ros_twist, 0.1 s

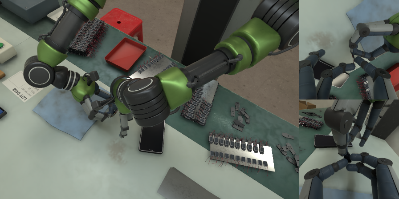R 426 -74 54, 5 93 -38, 91 12 40, 0, tips 0 -11 131, 12 10 131, -12 0 128. L 417 -55 81, 2 -21 -98, -51 -84 17, 35, tips 0 23 146, 12 -66 146, -12 8 133. Camera 637 151 621, -49 -25 -84, -56 82 9

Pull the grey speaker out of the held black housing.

right_twist: {linear: {x: 0.000, y: 0.000, z: 0.000}, angular: {x: 0.00, y: 0.00, z: 0.00}}
right_gripper: {position: 0.000}
right_thumb: {thumb_x: 0.000, thumb_y: 0.000, thumb_z: 0.000}
right_index: {index_x: 0.000, index_y: 0.000, index_z: 0.000}
right_middle: {middle_x: 0.000, middle_y: 0.000, middle_z: 0.000}
left_twist: {linear: {x: 0.000, y: 0.000, z: 0.000}, angular: {x: 0.00, y: 0.00, z: 0.00}}
left_gripper: {position: 0.019}
left_thumb: {thumb_x: 0.000, thumb_y: 0.000, thumb_z: 0.000}
left_index: {index_x: 0.000, index_y: 0.000, index_z: 0.000}
left_middle: {middle_x: 0.000, middle_y: 0.000, middle_z: 0.000}
